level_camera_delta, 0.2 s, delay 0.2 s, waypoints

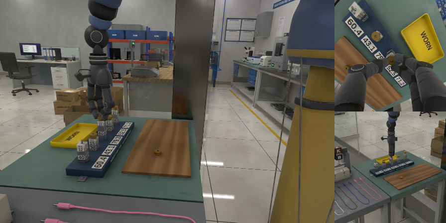R -230 244 713, 0 100 0, -72 0 70, 11, tips 0 -17 176, 15 19 177, -15 13 177. Base. Camera 373, 1 31 95, 100 -3 0

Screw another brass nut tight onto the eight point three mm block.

R498499499499550500490t500524489i500482493m500483493 B500500500
